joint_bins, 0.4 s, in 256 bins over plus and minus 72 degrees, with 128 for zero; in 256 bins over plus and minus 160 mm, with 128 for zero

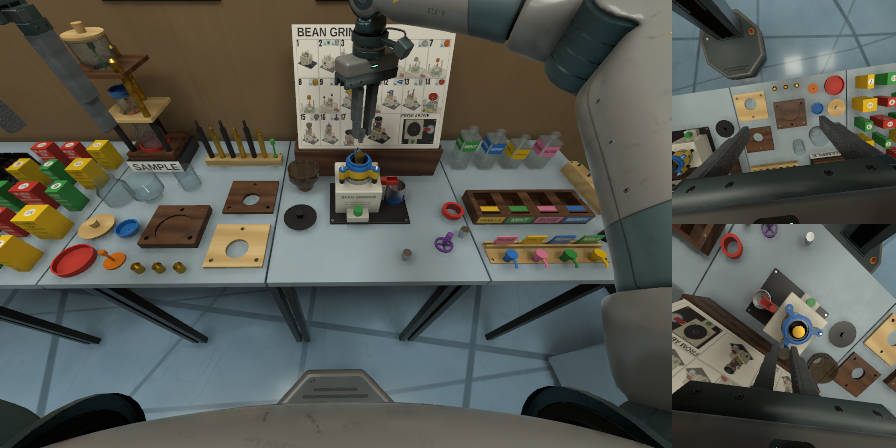R joints 106 17 -99 74 -74 91 -154, 692 -70 203, -1 0 -100, -49 87 0, 21. L joints 130 64 -99 107 -64 111 -133, 479 409 351, 0 0 -100, 0 100 0, 128. Torso joints 676. Base. Camera 131 2 544, 61 -1 -79, -1 -100 0

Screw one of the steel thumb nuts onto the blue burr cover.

128 127 126 127 129 127 127 34 128 128 128 128 128 128 128 255 128 128 128 128
